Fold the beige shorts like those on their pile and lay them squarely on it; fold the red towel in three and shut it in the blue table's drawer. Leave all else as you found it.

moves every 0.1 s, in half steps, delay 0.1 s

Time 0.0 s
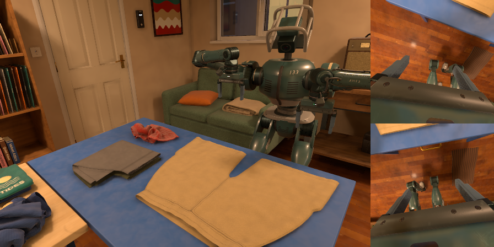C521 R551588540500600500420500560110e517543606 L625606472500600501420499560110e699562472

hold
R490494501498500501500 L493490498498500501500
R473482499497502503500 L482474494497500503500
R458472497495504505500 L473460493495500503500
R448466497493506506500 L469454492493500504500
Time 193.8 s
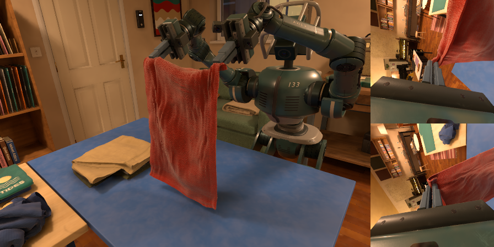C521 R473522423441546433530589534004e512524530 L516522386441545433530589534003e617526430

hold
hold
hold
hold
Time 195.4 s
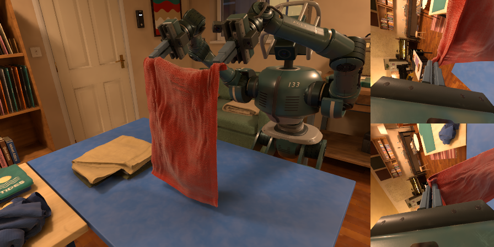C521 R473522423441546433530589534004e512524530 L516522386441545433530589534003e617526430

hold
hold
hold
hold
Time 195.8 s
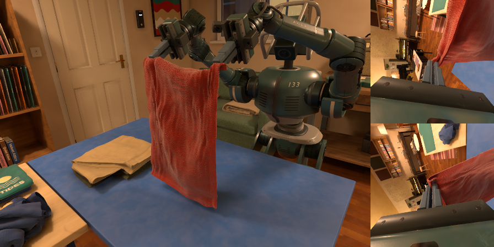C521 R473522423441546433530589534004e512524530 L516522386441545433530589534003e617526430

hold
hold
hold
hold
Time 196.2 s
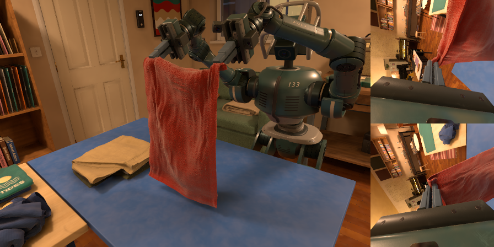C521 R473522423441546433530589534004e512524530 L516522386441545433530589534003e617526430

hold
hold
hold
hold
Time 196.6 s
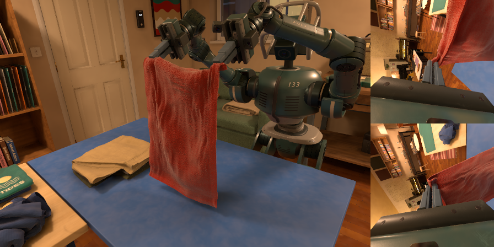C521 R473522423441546433530589534004e512524530 L516522386441545433530589534003e617526430

hold
hold
hold
hold
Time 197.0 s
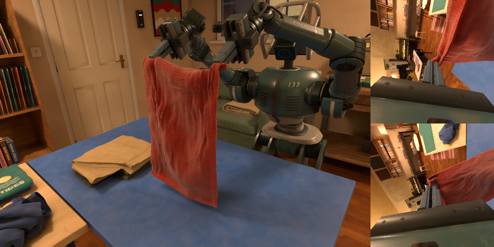C521 R473522423441546433530589534004e512524530 L516522386441545433530589534003e617526430

hold
R509510510502500499500 L509510510501500498500
R517522518503500497500 L517520518505500495500
R521526524505498495500 L523526523507500494500
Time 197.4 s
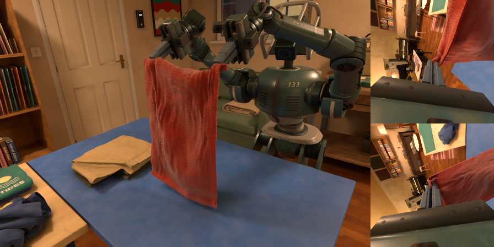C521 R474523424441546434530589535004e511524530 L516523387442546433530589535003e618526429

R521530525507498494500 L524530527507500494500
R524532529509500494500 L526532528509498494500
R527534530509500494500 L529532532509498494500
R527536532508498492500 L529536534508498492500
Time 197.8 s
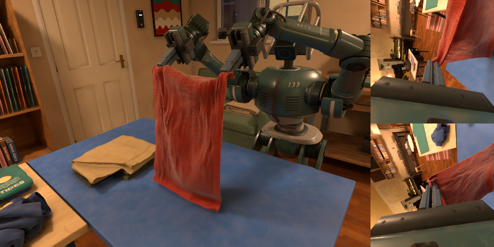C521 R479529429444552435534586539004e509524536 L521529392444552435534585539003e623525426

R529538534510498491500 L529538534508498492500e525494493
R532540535510500491500 L530538536510500491500e525494493
R532540535512500491500 L534538536512500491500e523498492
R532542537513498488500 L535542538513498488500e519500493
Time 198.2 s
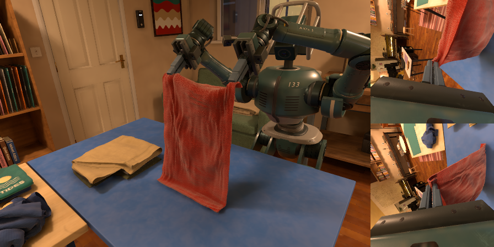C521 R485537437447559439538581545004e507525543 L528537400448559439538581545003e628524425

R535544540515498486500 L535544540515498488500e517500494
R536544542517500485500 L538542544515500488500
R538544542517500487500 L540542543515500486500
R538544542517498487500 L540544543517498485500
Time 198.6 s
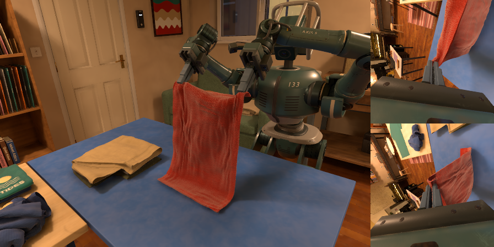C521 R493547446454569445545572553004e505526548 L536546409453569445545572553003e633524423

R538544544517498485500 L538546544517498485500
R541546545519500485500e498502517 L541546545517498485500
R541546545519500485500e498502515 L541546545517500485500
R538548544519498485500e495506514 L541548545517500485500
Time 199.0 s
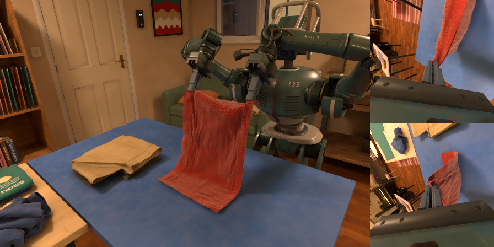C521 R500555454461578452550562561004e504527552 L543555418461579453550562561003e635526421

R538550544518498483500 L541550545519498485500
R538550544520500482500 L539550546519498485500e507506494
R538550544521500484500 L540548543521500484500e507506494
R538552542521498484500 L538550544520500482500
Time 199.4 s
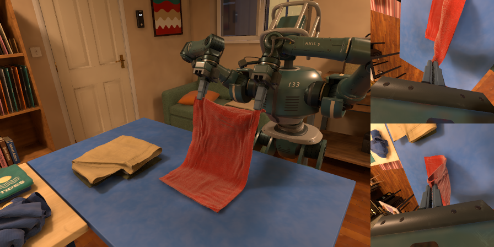C521 R509565464470588463556547568004e503529555 L552565428470588463555547569003e637527419

R538552542522498482500 L538552544520498482500
R536550542522500482500 L538550544521498484500
R535550540521500484500 L538548542521500484500
R537550538521500484500e494510500 L537550540521500484500
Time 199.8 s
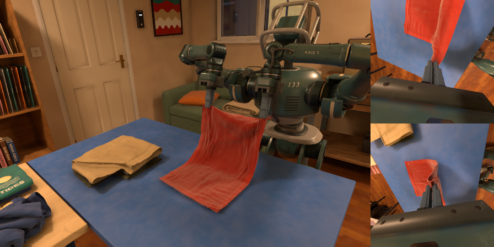C521 R518578474483596479560527575004e501532556 L562578439483596479560527575003e638530417

R535550538520500482500e494510500 L535550540521498484500
R535548538518498483500e493512498 L535548540519498485500
R533546539519498485500 L533546539519500485500
R532544537519500485500 L532544537519500485500
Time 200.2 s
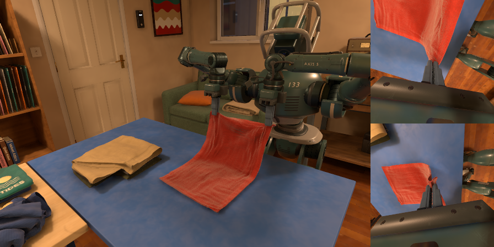C521 R525587482493599492562510578004e499534556 L569587447493599492561511578003e637535414

R532542535519500485500 L532542535519500485500e496520491
R530540536519500485500 L532540535519500485500e496520491
R529540534519500485500 L531540533517500485500e495524489
R527538530517500487500 L529540532517500485500e495524489
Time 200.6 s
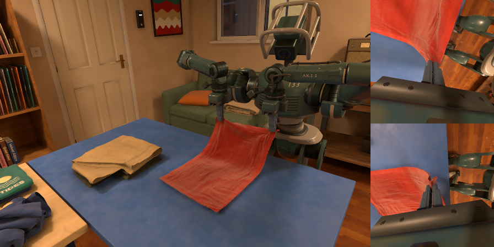C521 R533598491506600507562491578004e497538555 L577598456506600507562491578003e637540411

R526536528515500488500 L527536530517500487500
R524532527515500488500 L524532529515500488500
R524530527513500488500 L524532527513500488500
R521530525514500490500 L523530523512500491500
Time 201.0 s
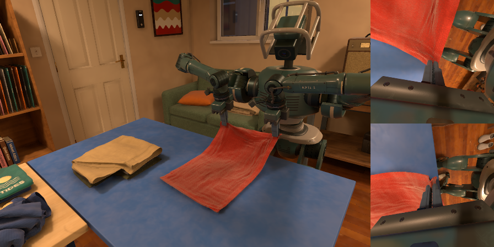C521 R538606497515597519560476576004e495541553 L583606463515597520560475576003e635545409

R518526520512500491500 L520526520511500493500
R511514512507500494500 L509514512507500496500
R503504505503500497500 L503504503
hold
